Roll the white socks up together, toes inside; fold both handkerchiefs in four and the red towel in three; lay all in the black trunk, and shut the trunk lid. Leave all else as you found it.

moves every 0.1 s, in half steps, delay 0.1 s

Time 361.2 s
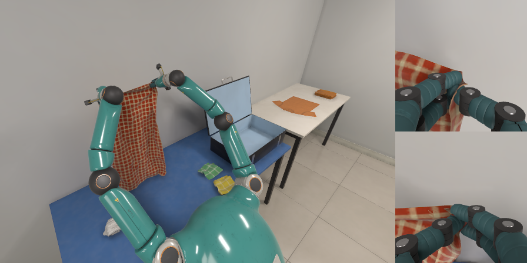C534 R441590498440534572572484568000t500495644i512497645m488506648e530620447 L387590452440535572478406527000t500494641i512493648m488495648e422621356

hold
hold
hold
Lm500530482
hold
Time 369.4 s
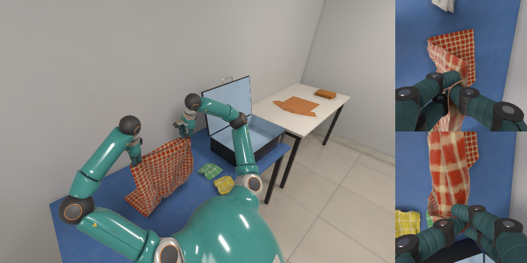C534 R482643450478594526439466572000t500497643i512498645m488507648e552628461 L427644404478594526439466572000t500492640i512491649m488496648e406630337

hold
hold
hold
hold
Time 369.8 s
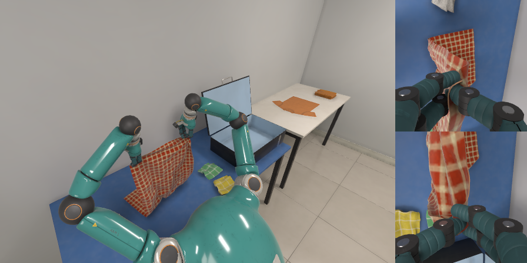C534 R482643450478594526439466572000t500497643i512498645m488507648e552628461 L427644404478594526439466572000t500492640i512491649m488496648e406630337

hold
R482512534497492494500 L493502517497492494500
R463522566493484487500 L487504534494486490500
R450530582491484486500 L476510546491484486500
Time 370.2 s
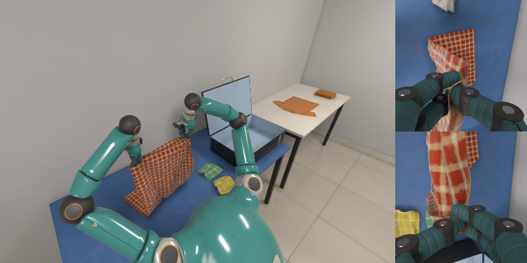C534 R481644452479594525437467571000t500497643i512498645m488507648e550629461 L427644405479595525437467571000t500492640i512491649m488496648e406630338

R449530577493486487500e459510501 L468512549493486487500t500479484
R443526570494490490500e457500491 L456514549494492490500
R441524566495494493500e443504488 L445518553495496493500
R438532562496498495500e438514490 L439530556494498495500
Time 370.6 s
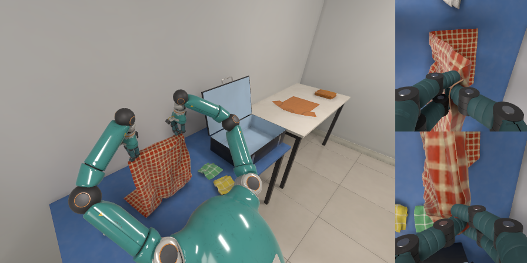C534 R469650468485597517428478566000t500497643i512498645m488507648e541632462 L421646415486597517428478566000t500492640i512491649m488497648e408631347

R440540559497500496500 L436538557e506510528
R445548555 L439546552e502508517
R448556547504500502500 L446554544504500502500
R452564545507500504500 L449564541504500505500
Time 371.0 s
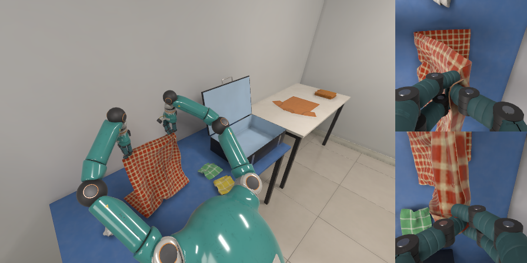C534 R456658481488598514427482566000t500497643i512498645m488507648e528636460 L408654427488598514427482566000t500492640i512491649m488497648e409633354

R454568546507500504500 L450568544506500505500
R454572546507500504500 L451570542507500504500
R455570544506500505500 L452570540507500504500
R455570542506500505500 L452570540506500505500
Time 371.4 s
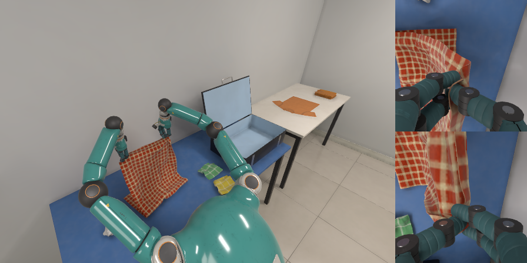C534 R446672490486598517427478565000t500497643i512498645m488507648e521643461 L398669436486597517427478565000t500492640i512491649m488497648e406640357

R455572542507500504500 L452570540504500505500
R459576540507500504500 L456574538504500505500
R464576535 L461578532505500503500
R475580526 L473580522
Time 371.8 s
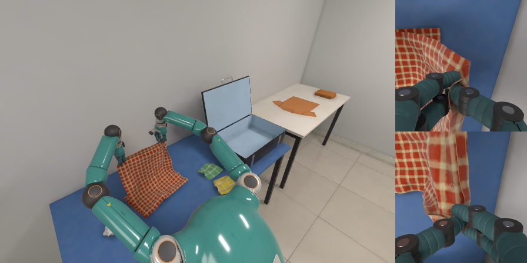C534 R436688498483596521428473564000t500497643i512498645m488507648e514652461 L388684445483596520428474564000t500492640i512491649m488497648e404648362

R489578512498500499500 L486578509498500499500
R511570492492500494500 L507570490490502493500
R531560475485502485500 L528558472485502485500
R548544460479502480500 L545544456481500481500
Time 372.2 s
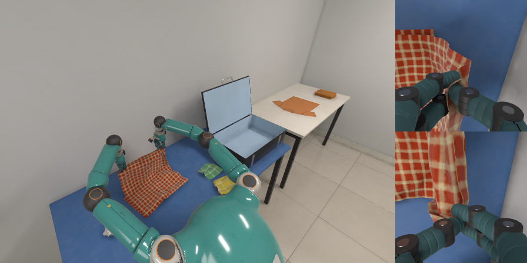C534 R434704501484597518427476564000t500497643i512498645m488507648e511660463 L386701447485597518428477565000t500492640i512491649m488497648e402656363

R558534449475500478500 L555536445475500478500
R564528446474500475500 L562530442473500474500
R564526447474500475500 L561526444474500475500e493506492
R540514467483500485500 L537514463483500485500
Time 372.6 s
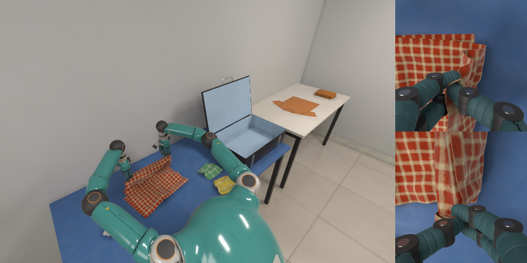C534 R446713490500600502425499567000t500497643i512498645m488507648e516664467 L397709436500600501426499567000t500492640i512491649m488497648e399659362

R517504489
hold
hold
hold
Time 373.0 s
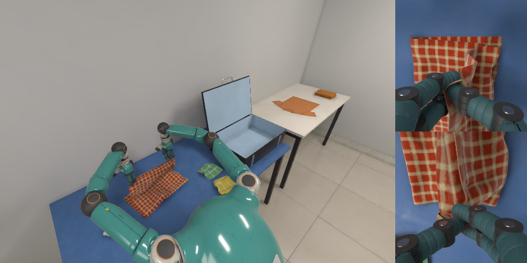C534 R451715486506600494426509566000t500497643i512498645m488506648e518665468 L402711432506600494426509566000t500492640i512491649m488497648e399659361

hold
hold
hold
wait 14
R511520488504490505500 L516524481509500509500
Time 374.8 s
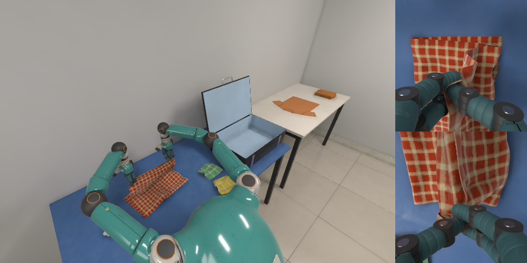C534 R451715486506600494426509566000t500497643i512498645m488506648e518665468 L402711432507600494426509566000t500493640i512491648m488496648e399659361

R525542474509480509500 L534550461516500517500
R530550468511474510500e567504531 L543562452520502522500
R530548468511474510500e561504525 L543560452520500522500
R530548468509474509500 L542562454520500522500
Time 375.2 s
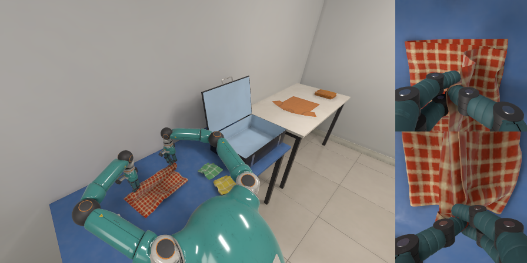C534 R455722481502600500418502557000t500497643i512498645m488506648e527666473 L408720426495600503426494567000t500492640i512491648m488496648e394660351

R532550469509474509500 L541562456518500521500
R530548473509472509500 L539556460518500518500
R530552473508472506500 L537558463517500515500e492512485
R529552475507472504500 L533554467517502515500
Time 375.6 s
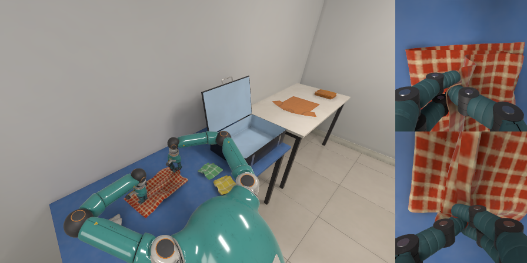C534 R461734474493600507407491537000t500497642i512498645m488507648e540670478 L417734417478596518428472564000t500492640i512490649m488496648e391664343

R529552475507472504500 L531554471514502516500
R532554474505470503500t500526482 L531556471514500516500
R530548477505472503500 L529548475513500514500
R519530485504484502500 L520530483509500509500t500480485i500532481
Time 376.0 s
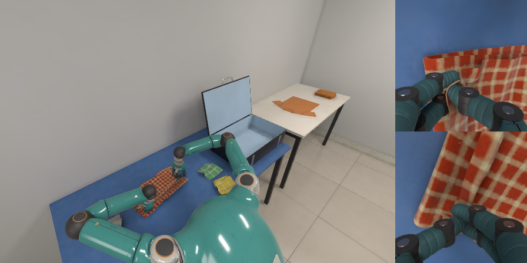C534 R467745469489599510402488516000t500498642i512498645m488507648e546674479 L423745411467590529433456560000t500492640i512490649m488496648e391671346

R507510495502494501500
hold
hold
R503502499
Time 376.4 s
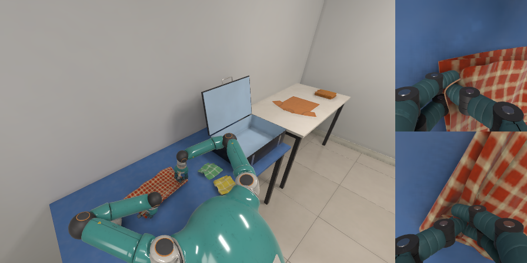C534 R469747468488599511402486511000t500498642i512498645m488507648e546674479 L425748410465588531434453559000t500492640i512490649m488496648e391672347

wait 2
Rt500523485i500482488m500474485 Lt500484487i500529483m500525484
Rt500508494i500497495m500488492 Lt500500497i500514491m500510492
Rt500489501i500514500m500506497 Lt500521504i500498496m500491497
Rt500482503i500519501m500512499 Lt500525506i500491498m500484499
Rt500479505i500521502m500512500 Lt500531508i500490499m500481500
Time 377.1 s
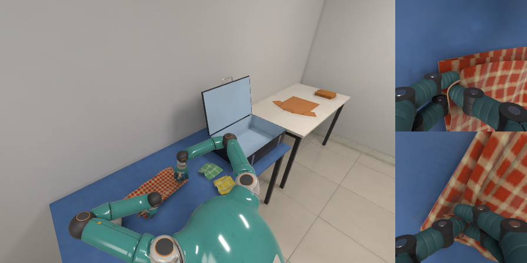C534 R469747468488599511402487511000t500494641i512505645m488510646e546674479 L425748410465588531434453559000t500496637i512489647m488495645e391672347

Ri500514501 Lt500529507i500491500m500485500
Ri500505501m500503501 Lt500510502i500497501m500495501
Ri500500501 Lt500499500m500500501
Rt500504499i500497499m500497499 Lt500495499i500501500
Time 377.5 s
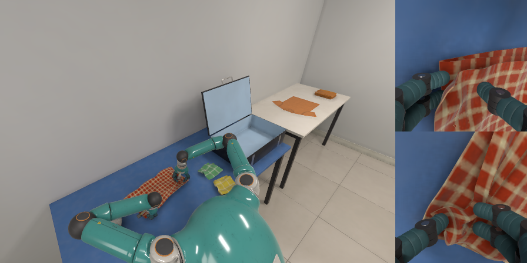C534 R469747468488599511402487511026t500477646i512521647m488520647e547674479 L425747410465588531434453559029t500525646i512480647m488478647e391672347

Rt500511497i500493498m500492498 Lt500496500m500502500
Rt500516494i500490496m500489496 Lt500498500
Rt500511496i500492498m500492497
Rt500503500i500497500m500497500
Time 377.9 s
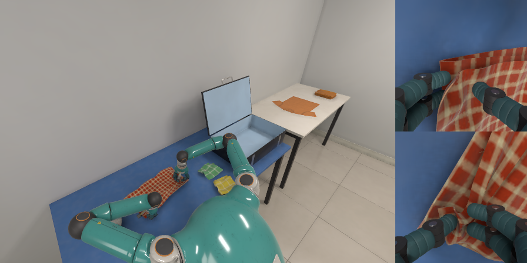C534 R469747468488599511402487511005t500490642i512513644m488511644e547674479 L425747410465588531434453559023t500521646i512481646m488480647e391672347

Rt500498502i500501501m500501501
Rt500496503i500502502m500502502
hold
hold
hold
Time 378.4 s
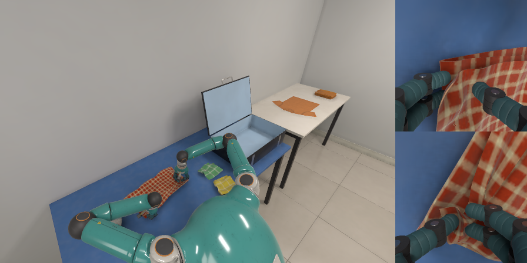C534 R469747468488599511402487511007t500488644i512513646m488512645e547674479 L425747410465588531434453559022t500521646i512481646m488481647e391672347

Rt500498501i500501501m500501501 L505500494
Rt500494501i500505501m500505501 L510498489
R500498500t500490501i500508501m500509501 L513496489
R500494500t500490501i500509500m500510500 L513494489499500497500t500504500i500496500m500496500
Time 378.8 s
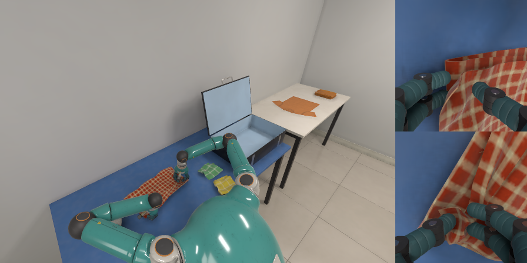C534 R469747468488599511402487511014t500484645i512516647m488514646e547674479 L426747408465588531434453559022t500521646i512481646m488481647e391672347

R500484500i500506500m500507500 L512486490495500493500t500511500i500489500m500489500
R500474500500502500500 L508476493489500487500t500510500m500490500e499470488
R499464502500508500500 L503464499484500483500
R499458502498518499500t500496500i500504500m500504500 L496458503480500478500
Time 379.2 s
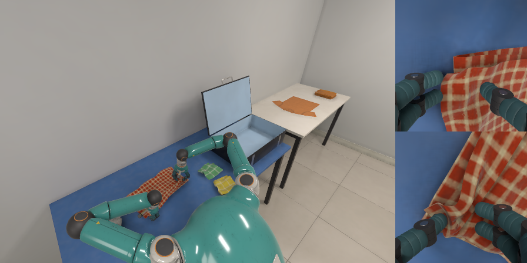C534 R469743468488599511402487512029t500476646i512523647m488523647e547673479 L428743406471592526431461561041t500530646i512472647m488471647e391669346

R498460504496540500500t500493500i500507500m500507500 L493460505482500479500
R497466505495564502500 L490464511484500483500
R497472505493582501500 L488472514487500486500
R497476505491594500500e482484495 L487476516490500488500
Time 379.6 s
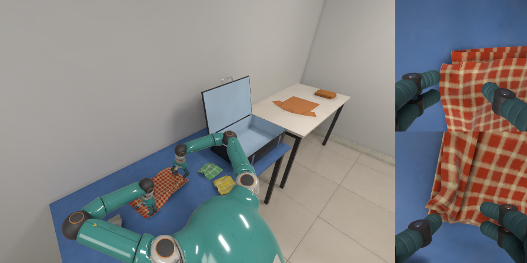C534 R468735469491599511413487547042t500470646i512529647m488529647e546669479 L427735408484598514427479565044t500531646i512470647m488470647e391663342

R496478507490600502500e482486495 L485478517492500489500
R495478509490602502500e486488497 L483478516492500489500
R497478510490602502500e490490497 L483480516489500490500
R498476508490602502500e491486495 L485478517489500490500e503494508
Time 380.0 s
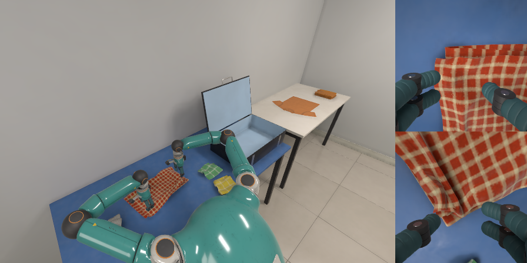C534 R468730470498600507467493594043t500469646i512530647m488530647e543667478 L424730411493599507426490566044t500531646i512470647m488470647e391662343

R496478507492600503500 L485478517491500491500e503498511
R495480509495600502500 L485478515493500492500e505494512
R494476511497602501500 L487478516496500495500e505494512
R494476511497602501500 L487478516e505494512
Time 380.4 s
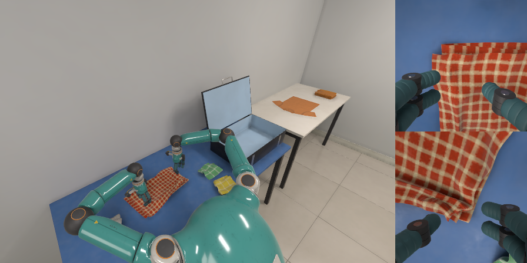C534 R467725472500600501549499587043t500469646i512530647m488530647e541663477 L421725415500600501425500567044t500531646i512470647m488470647e393660346

R494478511499602502500 L489478517498500499500
R494476512502602501500 L490476515
R494478512500602500500 L488478514
R491476513500602500500e495482493 L488478514
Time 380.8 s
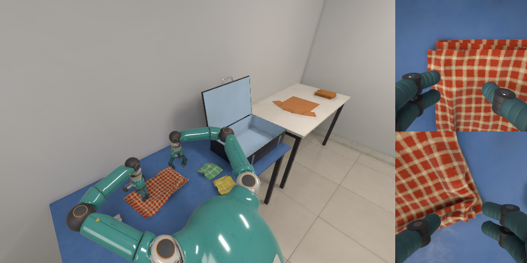C534 R466720474500600500592500538043t500469646i512530647m488530647e540661476 L419721418500600500425501567044t500531646i512470647m488470647e393660347

R491478513502602501500e491476491 L490478515
R492478511502602501500 L490478515
R494476512502602501500 L489476517
R494480511500594500500 L490480515
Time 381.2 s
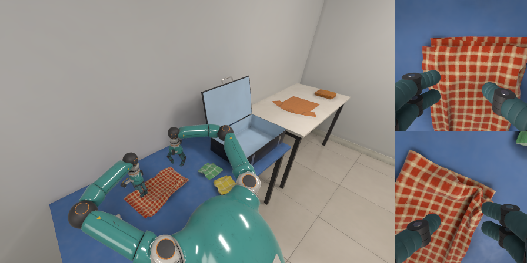C534 R464715477500600500589500455043t500469646i512530647m488530647e538656474 L416715421500600500425501567044t500531646i512470647m488470647e395658350

R496486507500560500500 L494486511
hold
R500500500
R500502500500500500500
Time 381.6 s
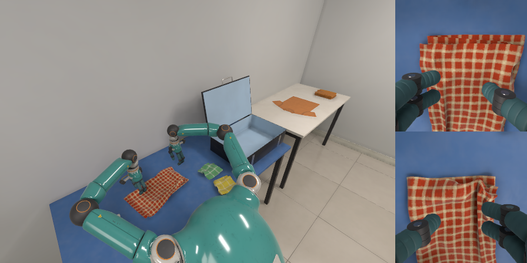C534 R463713478500600500575500433043t500469646i512530647m488530647e538655473 L415714423500600500425500567044t500531646i512470647m488470647e395657351

hold
R501504498t500498500i500502500m500502500 L501506498t500502500i500498500m500498500
R506528485502500501500 L511530492502500501500
R510556472504500502500m500502500 L523556487504500502500
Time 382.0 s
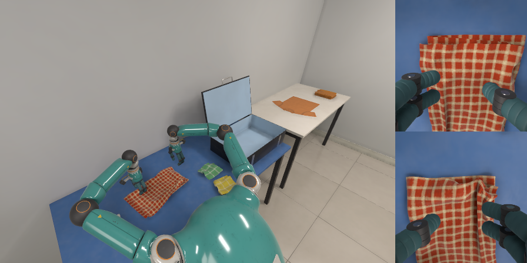C534 R464714478500600500574500433045t500468646i512530647m488530647e538655473 L415715422500600500425500567046t500532646i512469647m488469647e395657351

R511570465503498504500 L529568483503500504500
R512570464e511518508 L531568484
R514570464501500503500e508516506 L530570486502500501500
R511568465503500504500 L528570485504498502500
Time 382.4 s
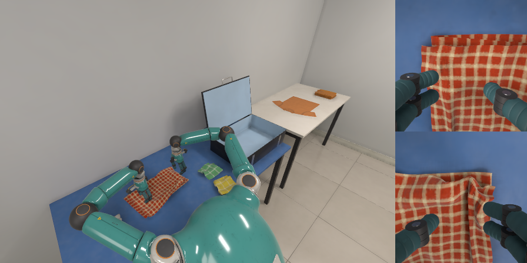C534 R467731469498600502575503434047t500467646i512531647m488532647e541660476 L422731419498600502425497567047t500533646i512468647m488468647e393664350

R509562471 L525564486
R508558475502500501500 L520556488502500501500e498516508
R507550483 L513548493
R505542491 L506540497502500501500
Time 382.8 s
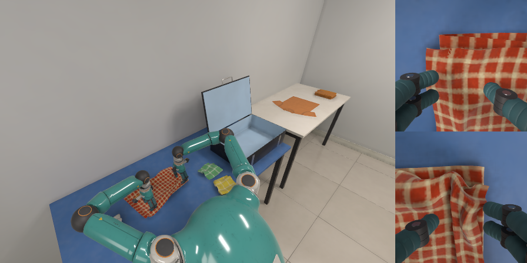C534 R468742464497600503575505434047t500467646i512531647m488532647e541664477 L426742416497600503425496566047t500533646i512468647m488468647e393667351

R502536496 L504536497
R500530500 L501532498
R500518500 L500518500
L500506500
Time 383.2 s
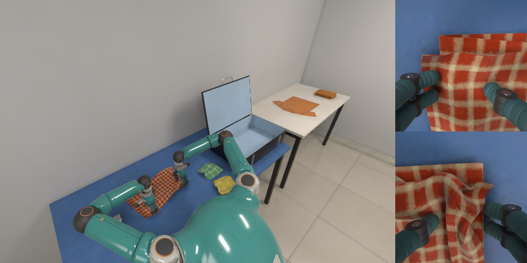C534 R469749463497600503575505434047t500467646i512531647m488532647e540668477 L427750416497600504425495566047t500533646i512468646m488468647e392671352

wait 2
R499502502 L500504500
R499506502t500505500i500495500m500496500 L500506500t500496500i500504500m500504500
Rm500495500 Lt500495500m500505500
Rt500506500i500495500 Lt500495500i500504500
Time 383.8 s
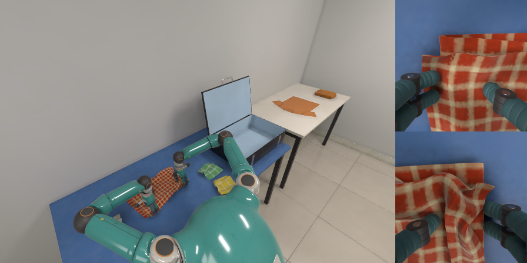C534 R469749463497600503575505434044t500470646i512530647m488531647e539668477 L427750416497600504425495566044t500531646i512470646m488470646e392671352

Rt500506500i500495500m500495500 Lt500495500i500504500m500505500
Rt500506500i500495500m500495500 Lt500495500i500504500m500505500
Rt500506500i500495500m500495500 Lt500495500i500504501
R500504500t500506500i500495500m500495500 L497504501t500495500i500504501m500504501
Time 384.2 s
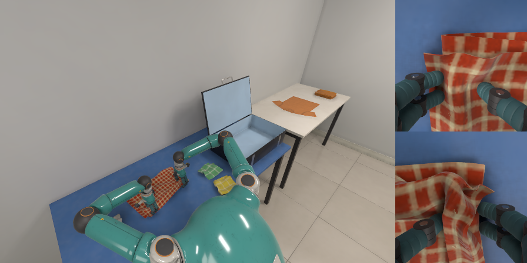C534 R468750463497600503575504434032t500476646i512525647m488526646e539668477 L427750416497600504425495566033t500525646i512474646m488475646e392671352

Rt500506500i500495500m500495500 Lt500495500i500504501m500504501
Rt500506500i500495500m500495500 Lt500495500i500504500m500505500
Rt500506500i500494500m500495500 Lt500495500i500505500m500505500
Rt500506500i500494500m500495500 Lt500495500i500505500m500505500
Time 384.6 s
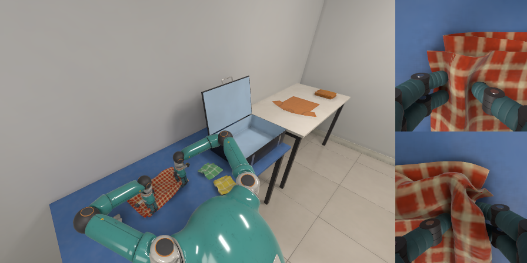C534 R468750463496600503575505434020t500483646i512519647m488521646e539668477 L427750416497600504425495566022t500519646i512479646m488480647e392671352

R502504501500498500500t500506500i500494500m500495500 Lt500495500m500505500
Rt500506499i500494499m500495500 Lt500494500i500504500m500505500
Rt500507499i500493499m500495500 Lt500494500i500504500m500505500
Rt500501499i500493499m500495500 Lt500494499i500504500m500505500
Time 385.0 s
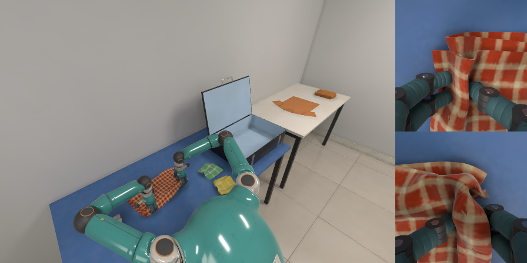C534 R468749464496600504575506434009t500488646i512514647m488515647e540668477 L427750416497600504425495566013t500514646i512484646m488485647e392671352

Rm500495500 Lt500499499i500505500m500506500
Ri500494500m500494500 Li500505500m500506499
Ri500494500m500494500 Li500505500m500502499
R500504500i500493499m500494499 Li500506500
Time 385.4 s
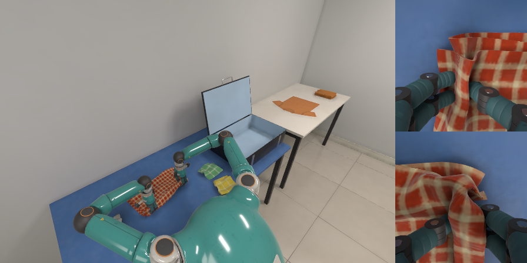C534 R469750463496600504575505434007t500487646i512511648m488511647e540668477 L427750416497600504425495566010t500515646i512487647m488487647e392671352

Rt500501500i500492499m500493499 Li500506500
Rt500501500i500495499m500493499 Li500506500
Ri500498499 Lt500499500i500506500
Ri500496498m500497499 Lt500493498i500505498m500504499
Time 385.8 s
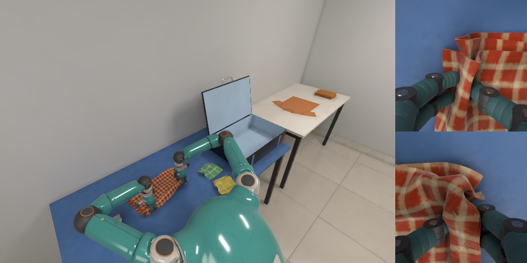C534 R469749463496600504575505434005t500485646i512508648m488506648e540668477 L427750416497600504425495566009t500516646i512492647m488487647e392671352

Rt500515494i500486494m500489495 Lt500480491i500514493m500515494
Rt500527486i500477489m500480489 Lt500469482i500523487m500524489
Rt500534478i500471483m500473483 Lt500467480i500526485m500525487
Rt500533479 Lt500471481
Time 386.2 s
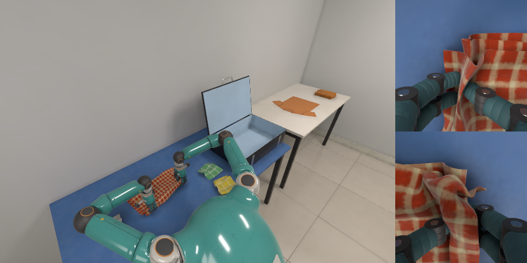C534 R468749463496600504575506434002t500487645i512506647m488506647e540668477 L427750416496600504425495566001t500510644i512493647m488491646e392671352

hold
hold
hold
R499486502 L496484503
R495468504 L494464503
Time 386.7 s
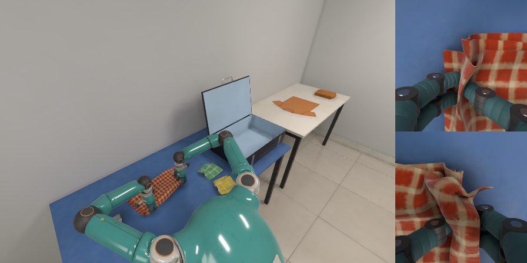C534 R468748464496600503575505434001t500487645i512506647m488505647e540668477 L427749416497600504425495566001t500510644i512493647m488491645e392671352

R493454505 L493454505
R493452505 L493452505
R493452505e501472494 L492452507
R495458506 L493458505
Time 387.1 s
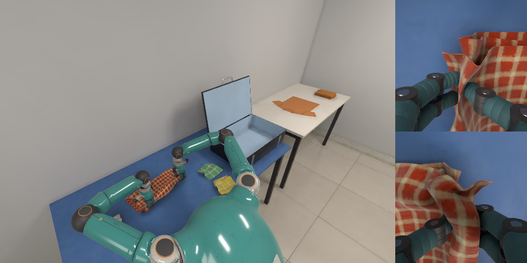C534 R467740465496600503575505434001t500487645i512506647m488505647e540665477 L426740417497600504425495566001t500510644i512493647m488491645e393668351

R495474504 L496474503
R499490502 L499490502
hold
hold
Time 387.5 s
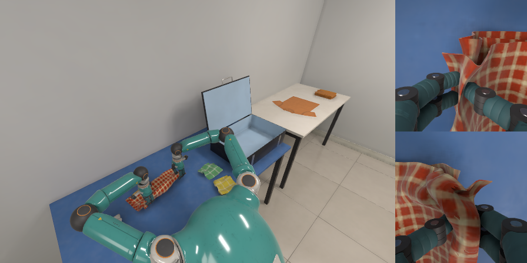C534 R466735465496600504575505434001t500487645i512506647m488505647e540661476 L425735418497600504425495566001t500510644i512493647m488491645e393665350

hold
R496464503498502499500 L494464503498502499500
R493428505498504499500 L488428510
R492410507498504499500 L487412511498502499500
R492412507499502497500 L487414511498504499500e512460502
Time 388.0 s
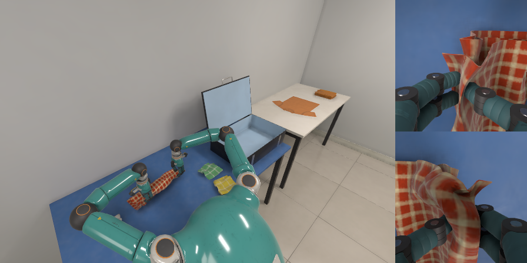C534 R465727466497600503574504433001t500487645i512506647m488505647e540658475 L423727419497600503425496567001t500510644i512493647m488491645e394662350

R492412507499502497500 L487414511498504499500
R492412507497504496500 L487412511496502498500
R492412507 L487412511496502498500
R492412507498502499500 L489414512498504499500
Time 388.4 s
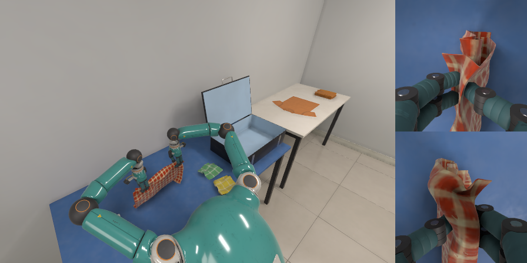C534 R464708468499600502573502432001t500487645i512506647m488505647e539651472 L421709422499600501427498568001t500510644i512493647m488491645e396654351

R502416510498500499500e494464481 L500418513500502500500
R512422515 L516422513500498500500
R528432524503494499500 L542430515500492500500e530462525
R543440534504488500500 L565440518504488502500e535458527
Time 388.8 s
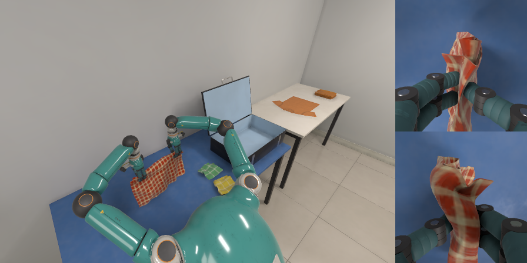C534 R464690470499600500573501431001t500487645i512506647m488505647e538644469 L421691424500600501427499569001t500510644i512493647m488491645e400648354

R557446541504484502500 L584448521504486502500e541458533
R565450543504484502500 L594450522504484502500e546462537
R567448544505482503500 L599448522505482503500
R565450543505482503500 L598452520505482503500
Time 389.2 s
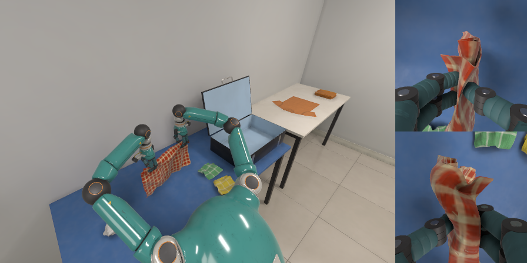C534 R477676479498600504580504441001t500487645i512506647m488505647e550640469 L440677429498600503420496560001t500510644i512493647m488491645e412637363

R565450543504482502500 L597450521505482503500
R566450541504484502500 L597450521505482503500
R567450544505484503500 L597450521505482503500
R562454541505484503500 L592454519504484502500
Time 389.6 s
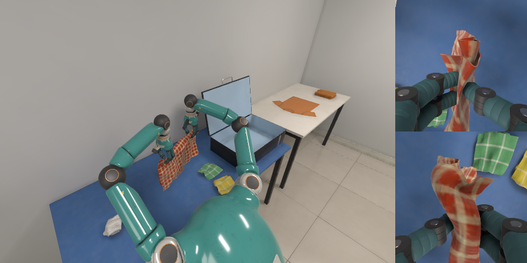C534 R491666489495600507587508452001t500487645i512505647m488505647e561640469 L461666434494600507413492548001t500510644i512493647m488492645e427628372

R539472525502490501500 L557472512503490499500
L518492505
hold
hold
